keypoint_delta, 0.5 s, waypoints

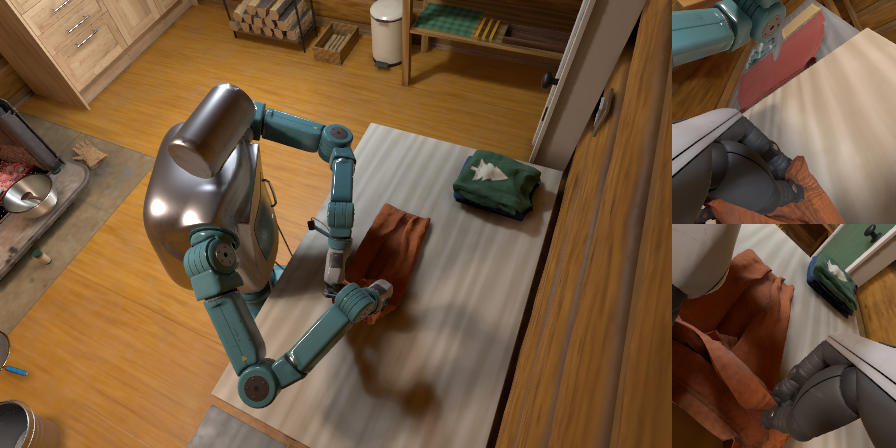R -15 1131 473, -4 100 -8, 66 8 75, 0, tips 16 34 125, 21 50 125, 6 49 125. L -131 1131 536, -4 100 -8, 12 8 99, 0, tips 15 -37 125, 22 -50 126, 7 -51 126. Base. Camera 1223, -9 83 55, 99 11 0

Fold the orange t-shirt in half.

R525456546501500501495500495t504540480i498476487m499489494 L522456543499499500499499500t505462480i496525487m498514492 B500500500
